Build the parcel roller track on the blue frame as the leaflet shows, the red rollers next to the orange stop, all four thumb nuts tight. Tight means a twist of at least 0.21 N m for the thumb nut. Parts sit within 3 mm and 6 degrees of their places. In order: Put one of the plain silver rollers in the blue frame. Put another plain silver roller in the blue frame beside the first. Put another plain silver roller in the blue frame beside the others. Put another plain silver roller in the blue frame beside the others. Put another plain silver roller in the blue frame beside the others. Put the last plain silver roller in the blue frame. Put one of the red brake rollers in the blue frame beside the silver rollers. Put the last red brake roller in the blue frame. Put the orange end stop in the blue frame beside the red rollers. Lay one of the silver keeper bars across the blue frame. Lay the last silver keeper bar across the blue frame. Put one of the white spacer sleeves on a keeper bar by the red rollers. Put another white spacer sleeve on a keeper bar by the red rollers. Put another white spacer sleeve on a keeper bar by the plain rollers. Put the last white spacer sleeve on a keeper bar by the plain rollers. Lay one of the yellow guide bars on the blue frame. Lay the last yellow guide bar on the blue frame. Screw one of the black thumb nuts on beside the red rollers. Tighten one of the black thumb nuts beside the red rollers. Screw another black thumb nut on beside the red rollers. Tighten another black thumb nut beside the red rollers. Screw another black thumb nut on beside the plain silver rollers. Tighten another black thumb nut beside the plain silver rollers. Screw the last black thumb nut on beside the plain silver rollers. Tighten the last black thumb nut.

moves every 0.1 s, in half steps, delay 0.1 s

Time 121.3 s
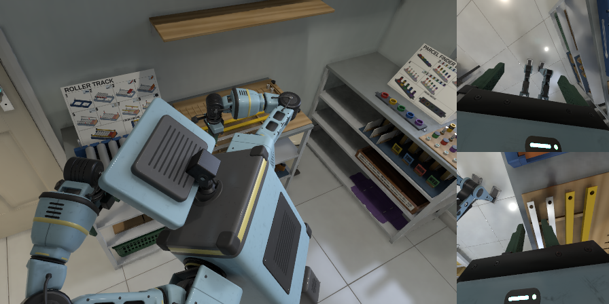C549 R500757491499600500455499589034e578703494 L423706360500600501531499595110e420672286

hold
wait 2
R522500511e520504486
R547502523
R570502534
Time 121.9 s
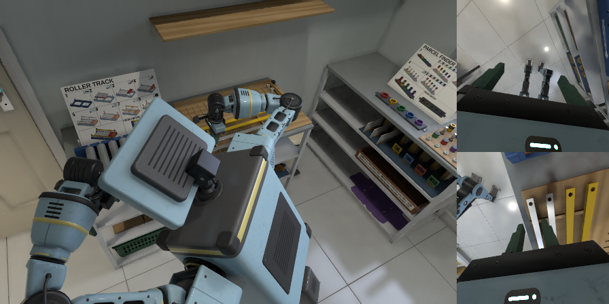C549 R506757494499600500455499590034e582703490 L423706360500600501531499595110e420672286

R583504540
R588504543501500498500e565494436
R590504544
R589504546
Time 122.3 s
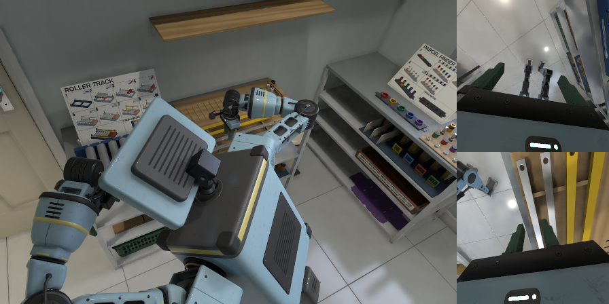C549 R523758502499600501455499589034e596701477 L423706360500600501531499595110e420671286

R588510543
R579530539e532504453
R566552533e519512469
R540564522e509514487
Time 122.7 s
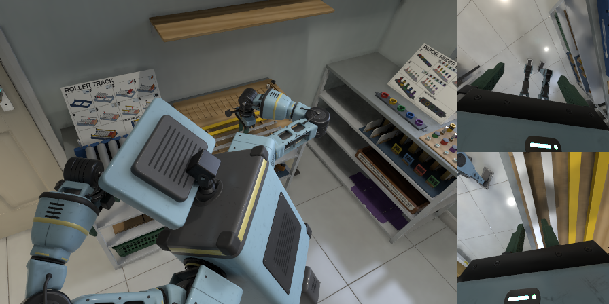C549 R541766511500600500455499590034e603701467 L423706360500600501531499595110e420672286

R518562509e500512500
R504544502
R500522500
R500510500
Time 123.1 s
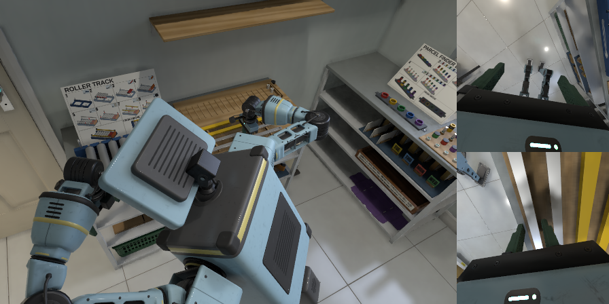C549 R542774512500600501455499589034e603703467 L423706360500600501531499595110e420672286

hold
hold
hold
R500498500498500499474
hold
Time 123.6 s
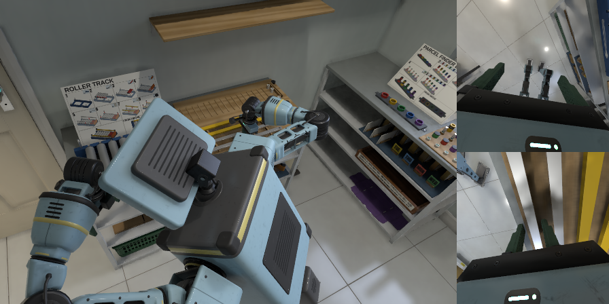C549 R542774512500600500455500590020e603703467 L423706360500600501531500595110e420672286

R500500500500500500500
hold
R500490500
R500470500
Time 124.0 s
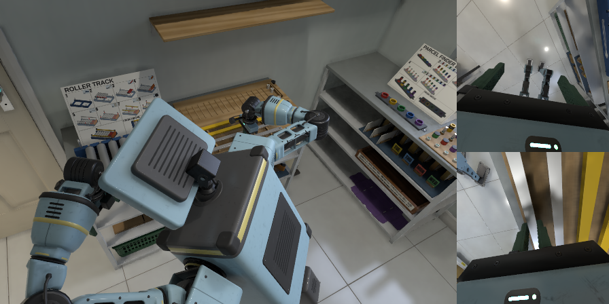C549 R542774512500600500455500590017e603703467 L423706360500600501531500595110e420672286

R493444496e503490495
R479422492e496492505
R459416489e486488520
R439424484e476486535
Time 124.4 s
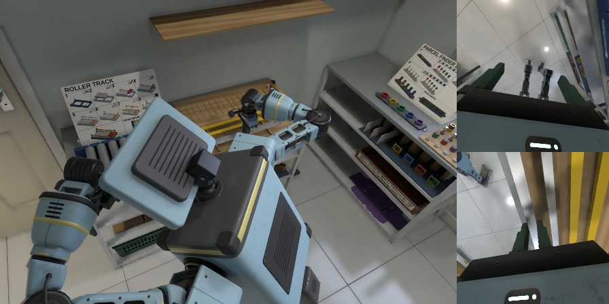C549 R536757510500600501456499590017e602700468 L423706360500600500531500595110e420672286

R422440477e464494551
R410456474e451498563
R402472472e441502571
R398488468e431506573
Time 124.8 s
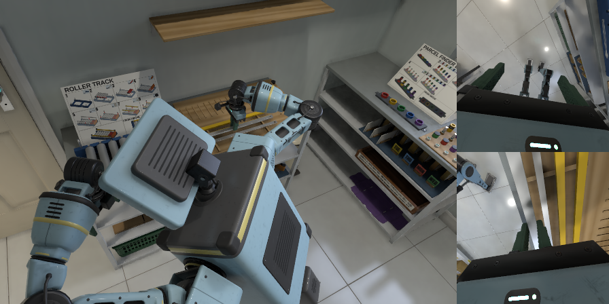C549 R519749505500600500456500590017e592699481 L423706360500600500531500595110e420671286

R399498466e423510571
R400500462e416516568
R400498458
R403500453
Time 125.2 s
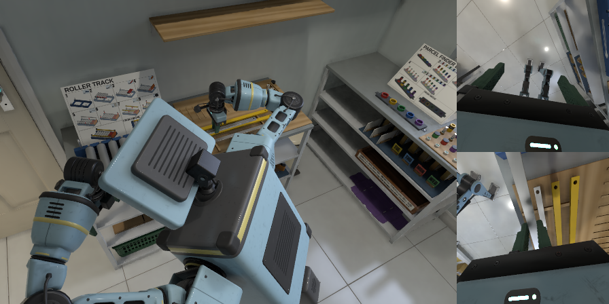C549 R495748495500600500456500590017e574702496 L423706360500600500531500595110e420672286

R404500451
R407500448
R407500444
R409498444499502502500
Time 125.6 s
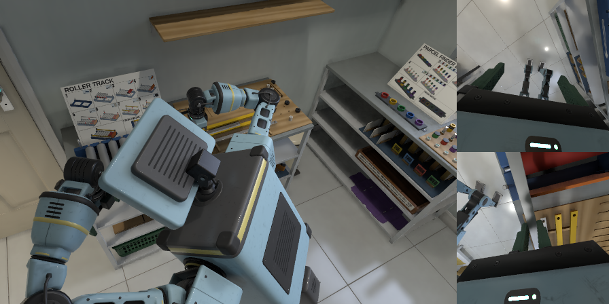C549 R475748483500600500456500590017e550709506 L423706360500600500531500595110e420672286

R410498443e381524515
R410500443e379522506
R408500442e377520496
R410500443e384516488
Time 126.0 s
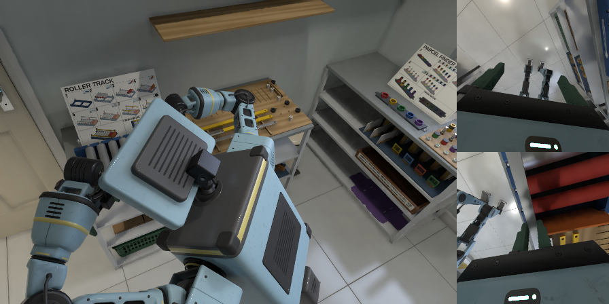C549 R455748471500600500456500590017e524714507 L423706360500600500531500595110e420672286

R410498443e390506480
R411500441e395492473
R411498441e400484467
R414498444e412476466
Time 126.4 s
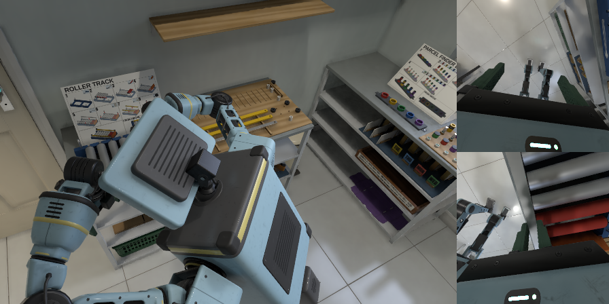C549 R439748460500600500456500590017e501713501 L423706360500600500531500595110e420671286

R422498451e424480465
R439498461e442490469
R454498471
R469500481
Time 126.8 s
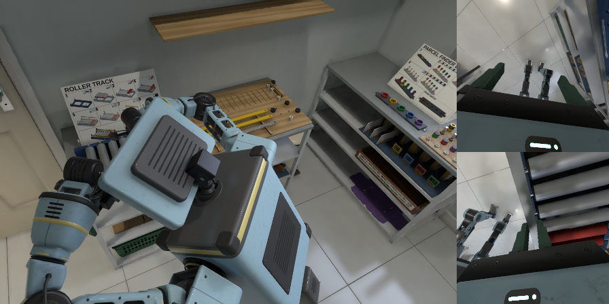C549 R424748450500600500456500590017e487710494 L423706360500600500531500595110e420672286

R481498489
R489498495
hold
hold
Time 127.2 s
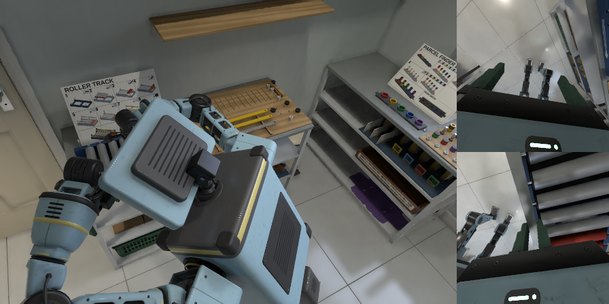C549 R422748449500600500456500590017e484710492 L423706360500600501531500595110e420672286

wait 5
R504508502
R505518504
R505520504
R502518501
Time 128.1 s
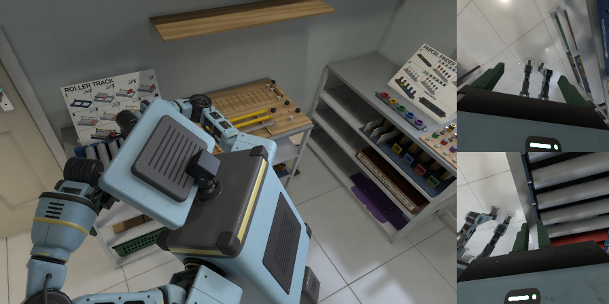C549 R423750450500600500456500590017e485712493 L423706360500600501531499595110e420672286

hold
R500502500
hold
hold
hold
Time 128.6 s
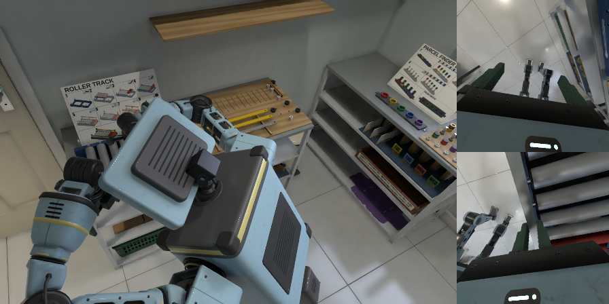C549 R423752450500600500456500590017e485712493 L423706360500600501531500595110e420672286

R500506500
R500514500
R503514499
R504506500500498500500
R502502501
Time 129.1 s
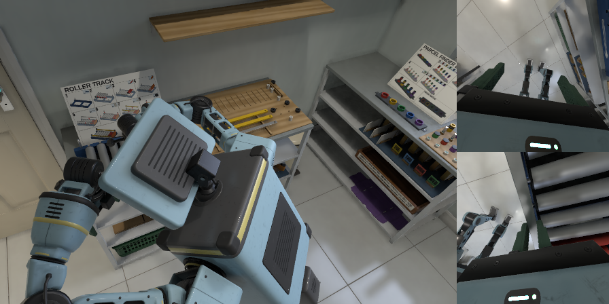C549 R423755450500600500456500590017e486714494 L423706360500600501531500595110e420672286

R499500502
R499500502500500500500
R497500501500502500500
R496500500
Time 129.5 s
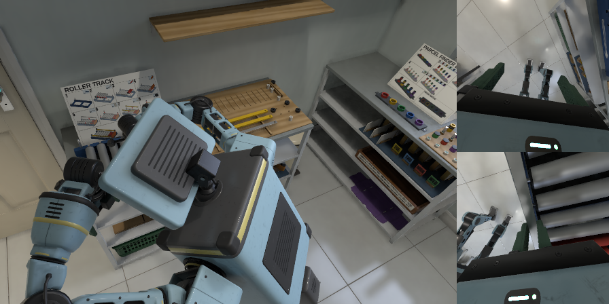C549 R423755450500600500456500590017e486714493 L423706360500600501531500595110e420672286

R496500498
hold
R499500497500498500500
R500500496
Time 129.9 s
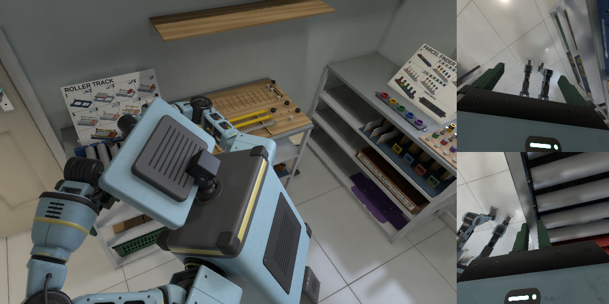C549 R423755450500600500456500590017e485714493 L423706360500600501531500595110e420672286

R502500496
R504500497500500500500
R503500499500502500500
R504500502500502500500
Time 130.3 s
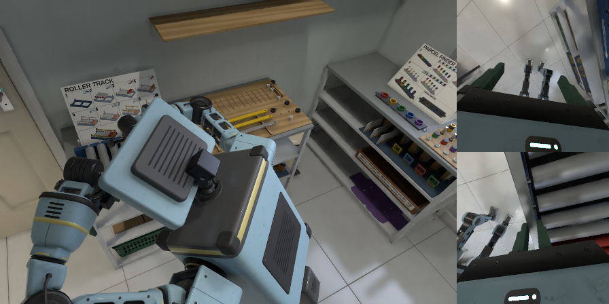C549 R423755450500600500456500590017e486714493 L423706360500600501531500595110e420672286

hold
R500504500
R498508499500500500500
R498506499
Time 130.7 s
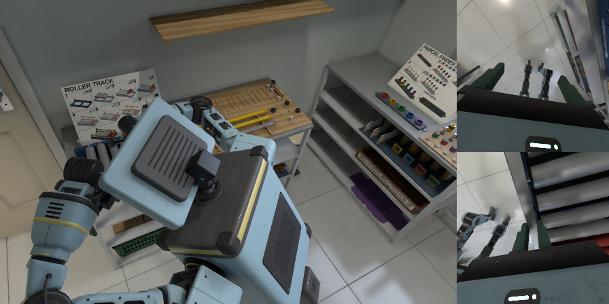C549 R423756450500600500456500590017e486714493 L423706360500600501531500595110e420672286

hold
hold
R500514500
R500528500
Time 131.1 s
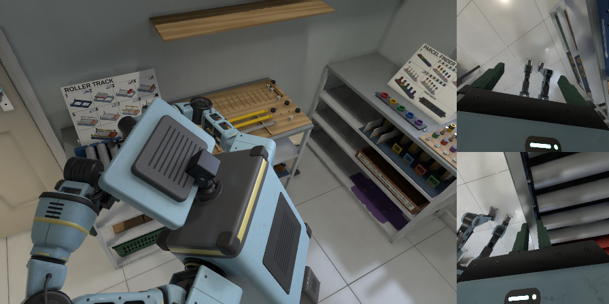C549 R423759450500600500456500590017e486715493 L423706360500600501531499595110e420672286

R500530500
R500522500
R500514500
R500510500
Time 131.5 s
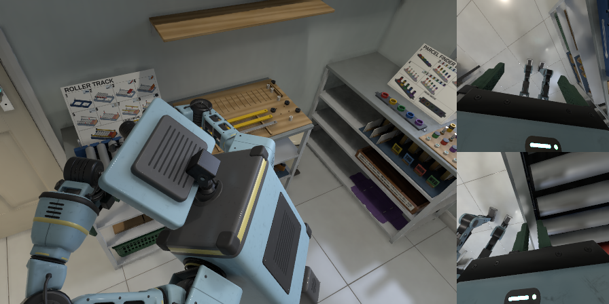C549 R423763450500600500456500590017e486717493 L423706360500600501531500595110e420672286

hold
hold
hold
R500500500500500500510
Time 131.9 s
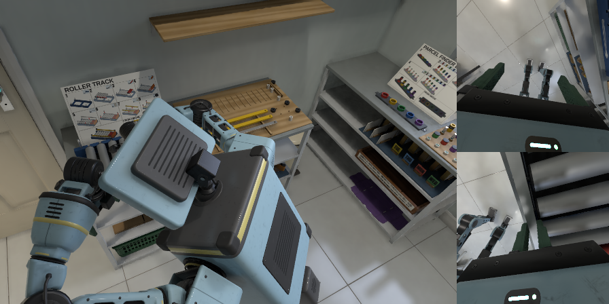C549 R423764450500600500456500590020e486718493 L423706360500600501531500595110e420672286

R500500500500500500509
hold
hold
R502488501
R505468504
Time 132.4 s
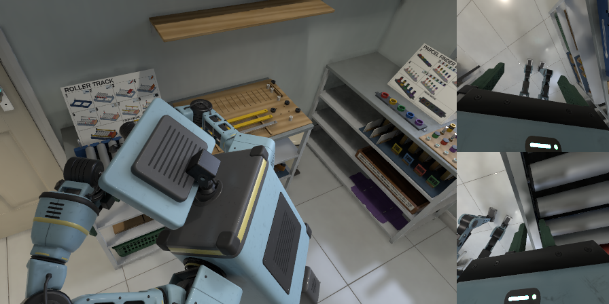C549 R423764450500600500456500590026e486717493 L423706360500600501531500595110e420672286

R522452515500500500508
R550450534
R571456550
R582468560e587480540
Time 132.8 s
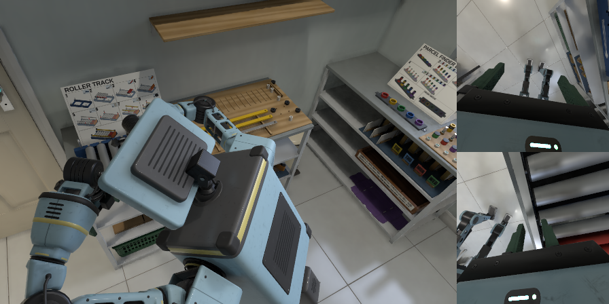C549 R430754455499600500456500590034e495713499 L423706360500600501531499595110e420672286

R587478563e599484539
R589484564e606488534
R590490562
R588492561
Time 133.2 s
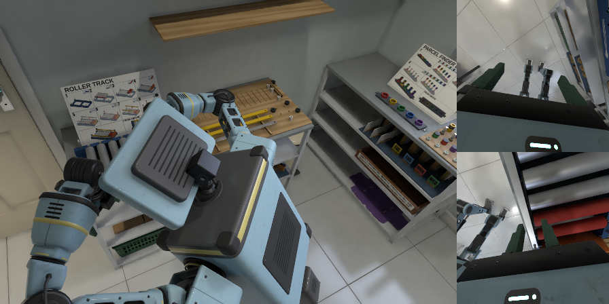C549 R448749469499600500456499590034e518711506 L423706360500600501531499595110e420672286

R590498562
R589500564500498500500
R589504564
R589508564
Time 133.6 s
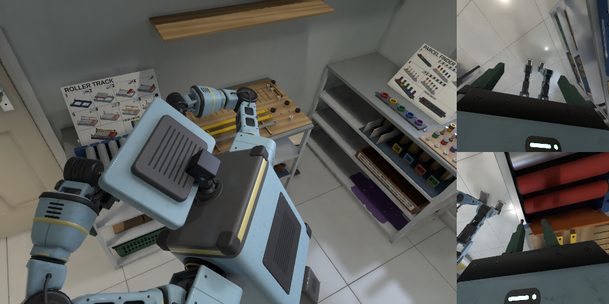C549 R470749484499600500456499590034e543709507 L423706360500600501531499595110e420672286

R587510563
R586514560
R578518554
R563520544e568496471
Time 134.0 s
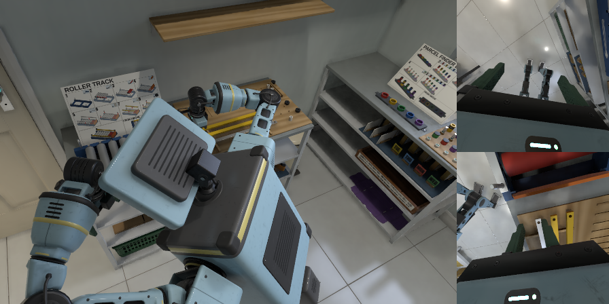C549 R486752495499600500456499590034e565706501 L423706360500600501531499595110e420672286

R542518532
R526518519
R515516510
R506510505
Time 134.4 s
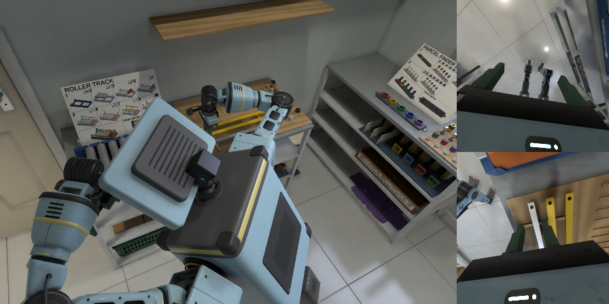C549 R495756502499600500455500590034e572706497 L423706360500600501531499595110e420672286

hold
hold
hold
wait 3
R522502511
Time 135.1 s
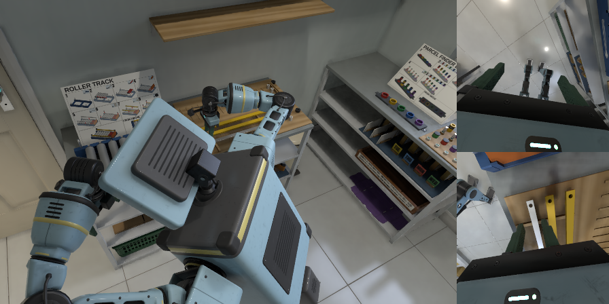C549 R495757502499600500456499590034e572706497 L423706360500600501531500595110e420672286

R545502522
R569502532
R584504539e560492454
R590504544e563494448
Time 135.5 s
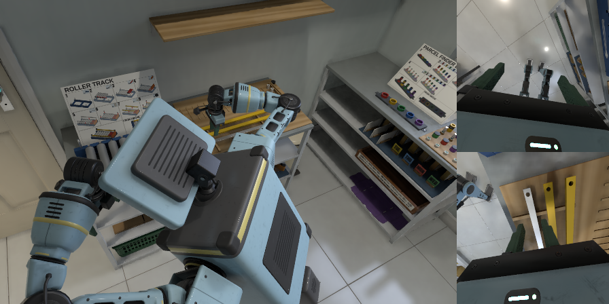C549 R508757508499600500456499590034e584704490 L423706360500600501531499595110e420672286

R588504543e556496449
R588506543501500498500e551496451
R588510543e542498456
R579530539e531500464
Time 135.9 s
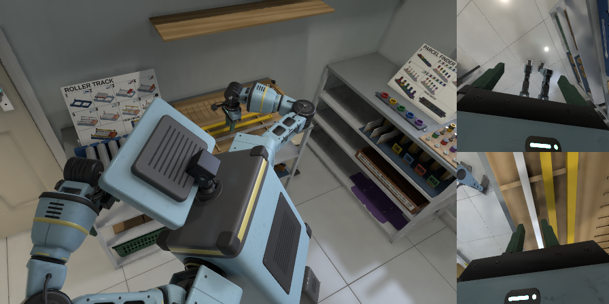C549 R525758517499600500456499590034e595703479 L423706360500600501531499595110e420671286

R565552532e522502473
R540564519e511508487
R516564508e499510502
R504544502
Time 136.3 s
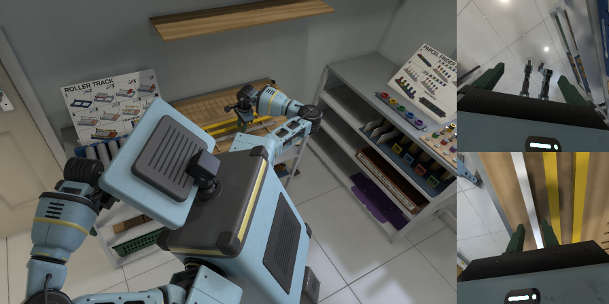C549 R536771522500600500456500590034e597705476 L423706360500600501531499595110e420671286

R500524500
hold
hold
hold
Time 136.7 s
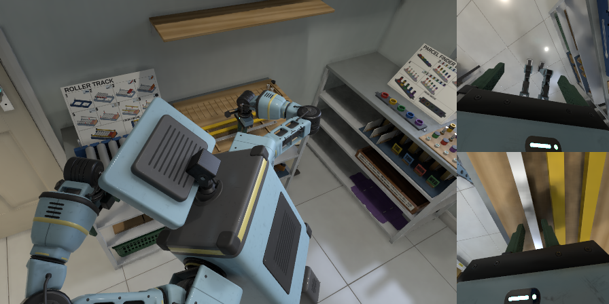C549 R536774522500600501456499590034e597705476 L423706360500600501531500595110e420671286

R500500500500498500474
hold
hold
hold
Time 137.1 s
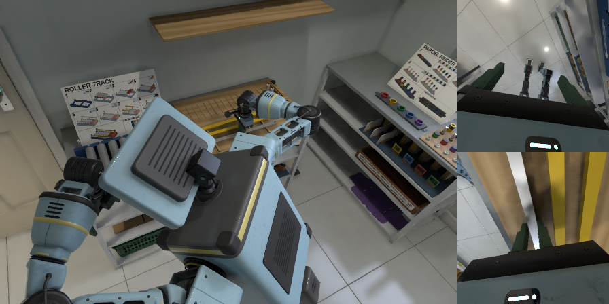C549 R536774522500600501455499589018e597705476 L423706360500600501531500595110e420671286

R500488500
R500468500
R490442497e501496498
R476420495e491496509
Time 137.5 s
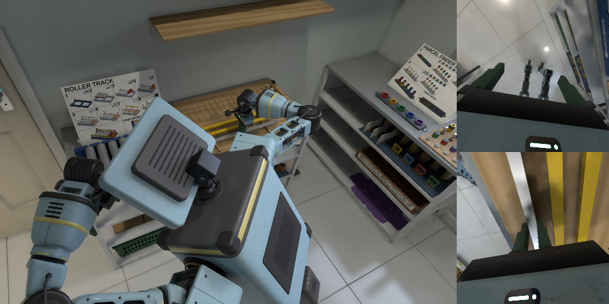C549 R536770522500600501455499589017e597704476 L423706360500600500531500595110e420671286

R454416493e480494523
R433422492e462492541
R417440488e453496551
R402456486500502500500e440502560
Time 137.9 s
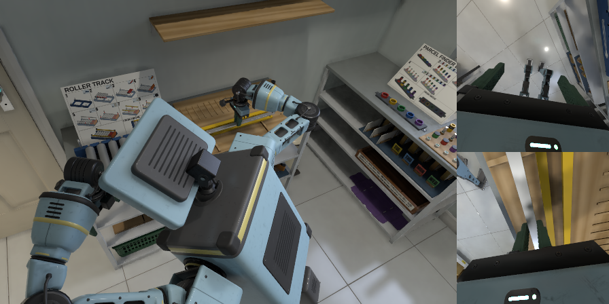C549 R525753521500600501455499589017e591703483 L423706360500600500531500595110e420671286

R396476485e430504561
R393490483e421510562
R393498483e416516557
R392498485
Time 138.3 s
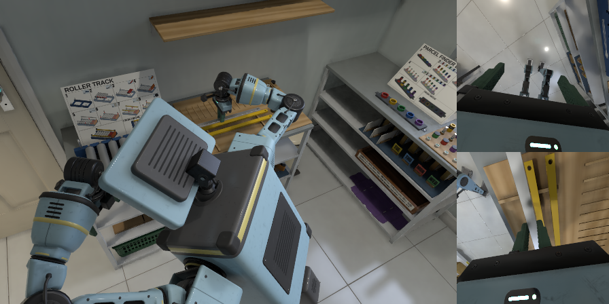C549 R503748517500600501456500590017e574705496 L423706360500600500531500595110e420671286

R392500485
R393500483
R393498483
R390500484
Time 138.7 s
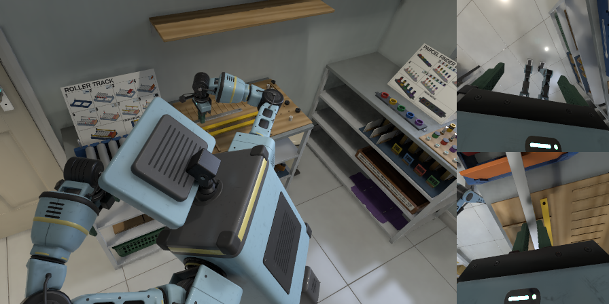C549 R477748513500600501456500590017e552708505 L423706360500600500531500595110e420671286

R390500484
R392500485
R393498483
R391498482
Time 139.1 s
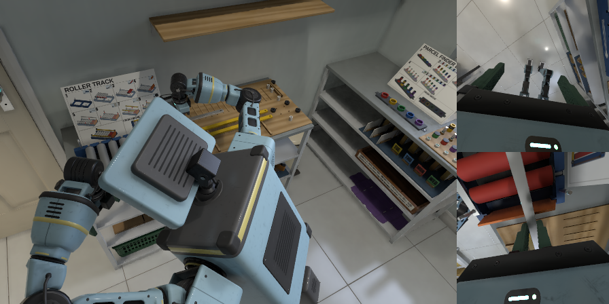C549 R453748509500600500456500590017e529711507 L423706360500600500531500595110e420671286

R391498482
R392498485e394498479
R392498485
R393498486
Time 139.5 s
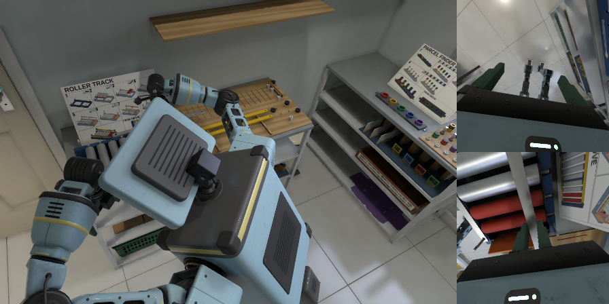C549 R433748506501600500456500590017e505712503 L423706360500600500531500595110e420671286

R393500483
R393500486
R406498487
R423496489501502503500
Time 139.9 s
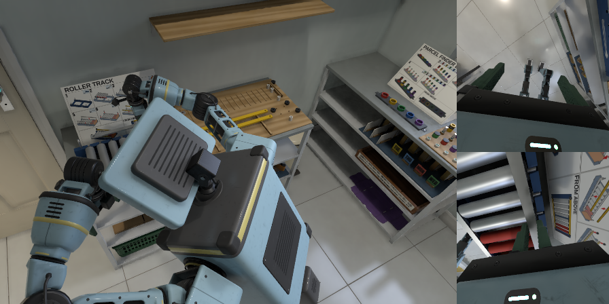C549 R408748502501600500456500590017e483710491 L423706360500600500531500595110e420671286

R443498494
R461498499
R476498499
R487498498
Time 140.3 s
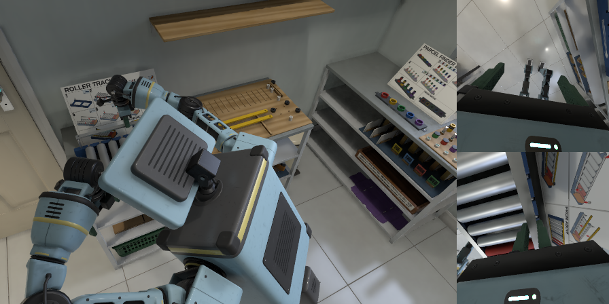C549 R399748501500600500457500590017e473707483 L423706360500600500531500595110e420671286

R496498500
hold
hold
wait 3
R500508500498498499500
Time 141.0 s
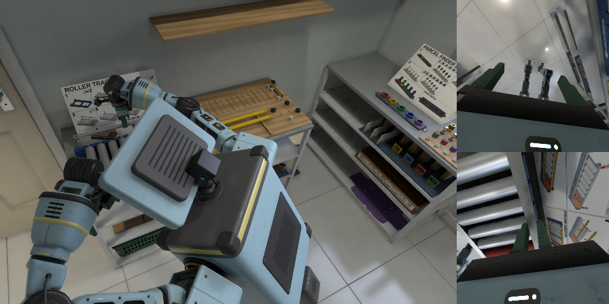C549 R398748501499600500456500590017e472707482 L423706360500600501531500595110e420671286

R499516502
R498520499
R500516500
R502510501
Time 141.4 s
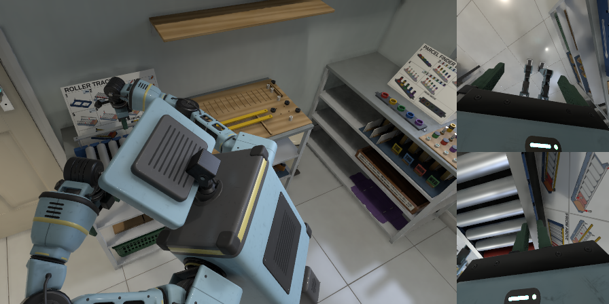C549 R398752501500600500456500590017e472709482 L423706360500600501531500595110e420671286

hold
hold
hold
R498506499
R500512500
